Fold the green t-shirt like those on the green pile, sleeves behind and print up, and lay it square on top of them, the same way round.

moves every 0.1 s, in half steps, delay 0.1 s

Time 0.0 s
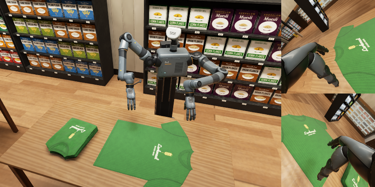C536 R482748550501600501505501400096t517487622i529606624m506607625r482607621e469646643 L586746516500600500494500600096t517513622i529394623m506393625r482393621e663700584

hold
B501500495
B505500482
L498500500 B511500464
R496502499 B515499448
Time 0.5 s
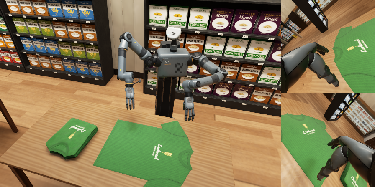C536 R479748552500600501502501400096t517487622i529606623m506607625r482607621e468646644 L582746514500600500497500600096t517513622i529394623m506393625r482393621e662700581

B518499439
R494502501 L494502499 B519499435
B519499436
B517499440
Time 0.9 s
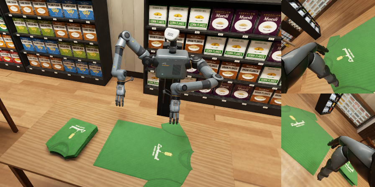C536 R458748564501600501484501401096t517487622i529606623m506607625r482607621e466646656 L552747507500600501516499599096t517513622i529394623m506393625r482393621e645700560

B514499452
B510499467
R504500499 B505500485
R505498497 L506498499
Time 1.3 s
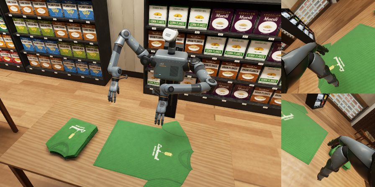C536 R445748575501600501471501404096t517487622i529606623m506607625r482607621e465646666 L530746506500600500529499596096t517513622i529394623m506393625r482393621e628700544

hold
hold
hold
R498502500
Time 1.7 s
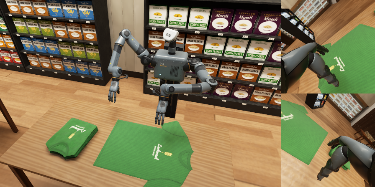C536 R446748574501600501471501404096t517487622i529606623m506607625r482607621e465646666 L532746506500600500528500596096t517513622i529394623m506393625r482393621e627700543

hold
hold
hold
hold
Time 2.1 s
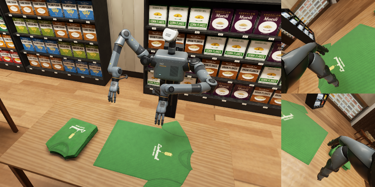C536 R446748574501600501471501404096t517487622i529606623m506607625r482607621e465646665 L532746506500600500528500596096t517513622i529394623m506393625r482393621e628700543

R497498493496500499500
R493494482490500498500
R485490469484500499500
R479488458478500500500
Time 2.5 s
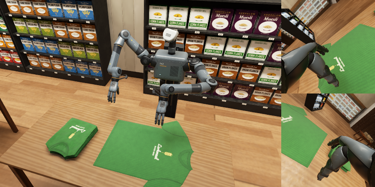C536 R445747571502600496471496404096t517487622i529606623m506607625r482607621e464647666 L532746506500600500528500596096t517513622i529394623m506393625r482393621e628700543

R473488448472502499500
R463494445471506501500
R455504443473510501500e455568502
R455520447479512502500e452584497
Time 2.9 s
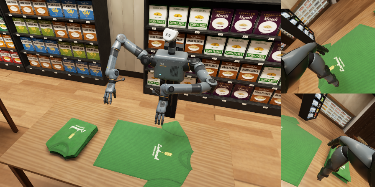C536 R438745559501597476468477408096t517487622i529606623m506607625r482607621e455658669 L531746506500600500529500596096t517513622i529394623m506393625r482393621e627700543

R458546450491514504500e450594487 L502500500
R474566453501512504500e454596471
R493582460509508504500e464588463
R514592466518504501500
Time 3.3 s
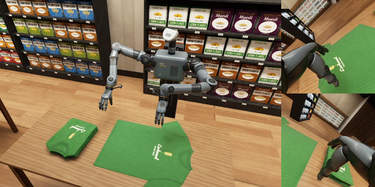C536 R431756548498596472461473412096t517487622i529606623m506607625r482607621e445677666 L532746506500600500529500596096t517513622i529394623m506393625r482393621e628700543

R534590470524498500500
R546588480527492499500
R549576487525488498500
R548560492522488500500
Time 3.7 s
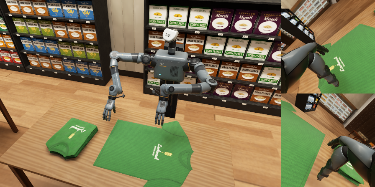C536 R438776543499599489464490407096t517487622i529606623m506607625r482607621e440693655 L532746506500600500528500596096t517513622i529394623m506393625r482393621e628700543

R537540497516490499500
R520522500508494499500
R508508501504496501500
hold
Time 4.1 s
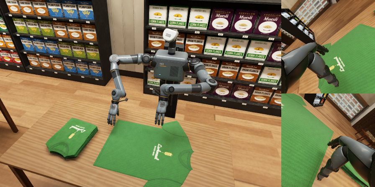C536 R445784543500600500470500404096t517487622i529606623m506607625r482607621e440699649 L532746506500600500528500596096t517513622i529394623m506393625r482393621e628700543

hold
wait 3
R502498498
hold
hold
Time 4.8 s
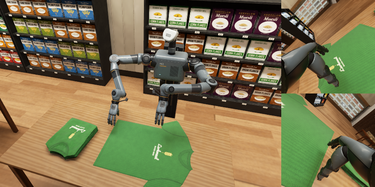C536 R445784543500600500471500404096t517487622i529606623m506607625r482607621e440699648 L532746506500600500529500596096t517513622i529394623m506393625r482393621e628700543

hold
R500502498t500505501i499495501m500494500r500495500 L519504497t500495501i499505501m500506500r501506500
R500506500t500511502i499489501m500489500r501489500 L536510494t500489502i499511501m500511500r501511500
R502508500i499489501m500488500r501488500 L548516492i499511501m500512500r501512500
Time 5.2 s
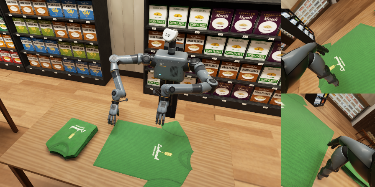C536 R445784543500600500471500404096t517490623i529603624m506604625r482604621e440699648 L534747506500600500529500596096t517510623i529397624m506396625r482397621e629700543

R502510500t500512500i499488500m500488500r501489500 L552518491t500488500i499512500m500512500r501512500
R500512500t500511500i499489500m500488500r501488500 L557524490t500489500i499511500m500512500r501512500
R500514500t500509500i500496500m500495500r500495500 L558528492t500491500i500504500m500505500r500505500
R500514500i500496500m500495500r500495500 L560532493i500504500m500505500r500504500
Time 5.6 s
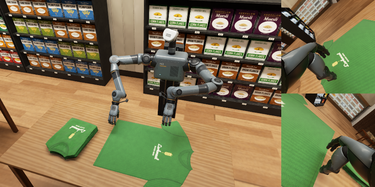C536 R446787543500600500471500404066t517505624i527587625m506588625r484588621e440700648 L546752504500600500529500596066t517495624i527413625m506412625r484412621e639701546

R500514502t500507500i500497500m500498500 L561534491t500493500i500503500m500502500r500502500
R500514502t500501500i500498500 L563538489t500499500i500502500
R500514500t500504500i500498500m500498500 L563542491t500496500i500503500m500502500
R500516500t500498500i500500499m500499500 L560548493t500502500i500500499m500501500
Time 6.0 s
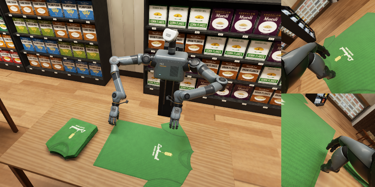C536 R445790543500600500471500404059t517510624i527585625m506586625r484586621e440702647 L560760502500600500529500596059t517490624i527415625m506414625r484414621e651702551

R500518502i500500499 L556550492i500499500
R500518502i500501500 L554552492i500499500
R500516500 L550554493
R500516500 L546554494
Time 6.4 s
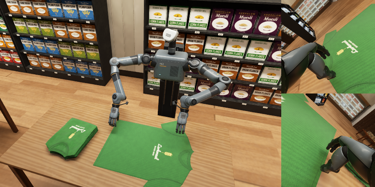C536 R445794543500600500471500404060t517509624i527585624m506585625r484586621e440705647 L572771501500600500529499596060t517491624i527415625m506415625r484415621e660704556

R500516500 L542554493
R500514500 L537554497500502500500
R498514500 L533554498
R500514500500502500500 L529554497
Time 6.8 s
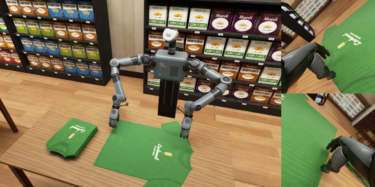C536 R445797543500600500471500404060t517509624i527585625m506585625r484586621e441707646 L581783500500600501530499595060t517491624i527415625m506415625r484415621e664706560

R500514500 L523554496
R500512500 L519552497
R500510500 L516550499
R500508500 L512544500
